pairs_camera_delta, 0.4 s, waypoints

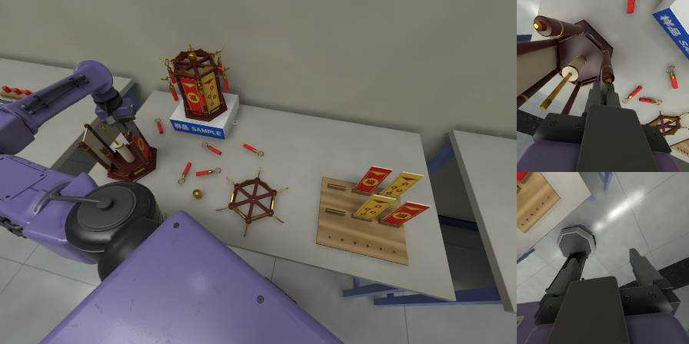R 503 278 246, 0 54 84, 80 51 -33, 94. L -437 -136 743, 0 54 84, 98 -18 12, 12. Base. Head 37 57. Camera 711, 0 -54 -84

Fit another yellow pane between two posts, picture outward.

R: position x=+0 y=+0 z=+0 | L: position x=+0 y=-6 z=-9 rotation rx=+0.0 ry=+3.1 rz=+4.9 | base forward=+0 left=+0 turn_left=+0.0
